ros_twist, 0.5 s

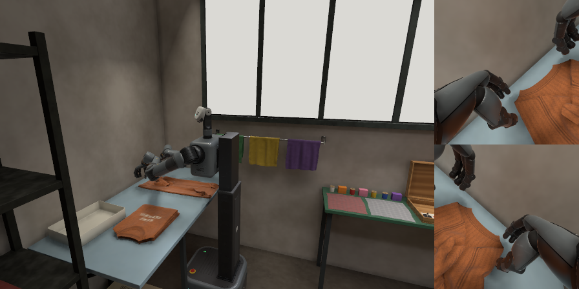R 655 -242 898, 0 0 -100, 99 11 0, 46, tips 17 15 124, 26 78 125, 6 78 125, -15 79 121. L 674 -45 906, 0 0 -100, -99 11 0, 46, tips 17 -15 124, 26 -78 125, 6 -78 124, -15 -79 121. Base. Camera -595 1497 1680, 35 -90 -26, -93 -36 -1

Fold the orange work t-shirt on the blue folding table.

right_twist: {linear: {x: -0.004, y: -0.012, z: 0.000}, angular: {x: 0.00, y: 0.02, z: -0.01}}
right_gripper: {position: 0.046}
right_thumb: {thumb_x: 0.000, thumb_y: 0.000, thumb_z: 0.000}
right_index: {index_x: 0.000, index_y: 0.000, index_z: 0.000}
right_middle: {middle_x: 0.000, middle_y: 0.000, middle_z: 0.000}
right_ring: {ring_x: 0.000, ring_y: 0.000, ring_z: 0.000}
left_twist: {linear: {x: 0.000, y: -0.011, z: 0.000}, angular: {x: 0.00, y: -0.01, z: -0.01}}
left_gripper: {position: 0.046}
left_thumb: {thumb_x: 0.000, thumb_y: 0.000, thumb_z: 0.000}
left_index: {index_x: 0.000, index_y: 0.000, index_z: 0.000}
left_middle: {middle_x: 0.000, middle_y: 0.000, middle_z: 0.000}
left_ring: {ring_x: 0.000, ring_y: 0.000, ring_z: 0.000}
cmd_vel: {linear: {x: 0.000, y: 0.000}, angular: {z: 0.000}}
